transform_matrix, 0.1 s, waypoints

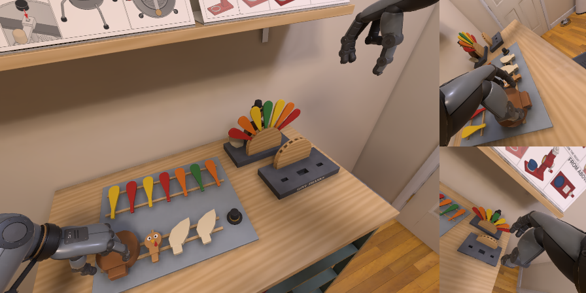R 521 -311 431, 0 0 -100, 100 0 0, 58, tips 17 10 124, 27 84 125, 6 84 124, -13 40 66. L 485 313 83, 2 0 -100, -18 98 0, 36, tips 17 -10 124, 27 -82 125, 6 -44 75, -13 -40 67. Camera 195 109 592, 73 -22 -64, -33 -94 -5
right matrix: 0.000 1.000 0.000 0.521 1.000 0.000 0.000 -0.311 0.000 0.000 -1.000 0.431; gripper: 0.058; thumb: 0.017 0.010 0.124; index: 0.027 0.084 0.125; middle: 0.006 0.084 0.124; ring: -0.013 0.040 0.066
left matrix: -0.983 -0.181 0.017 0.485 -0.181 0.983 0.000 0.313 -0.016 -0.003 -1.000 0.083; gripper: 0.036; thumb: 0.017 -0.010 0.124; index: 0.027 -0.082 0.125; middle: 0.006 -0.044 0.075; ring: -0.013 -0.040 0.067

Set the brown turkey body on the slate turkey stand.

right matrix: -0.006 1.000 0.000 0.521 1.000 0.006 0.000 -0.311 0.000 0.000 -1.000 0.431; thumb: 0.017 0.009 0.124; middle: 0.006 0.084 0.125; ring: -0.013 0.040 0.067
left matrix: -0.981 -0.195 0.017 0.472 -0.195 0.981 0.002 0.303 -0.018 -0.001 -1.000 0.081; gripper: 0.037
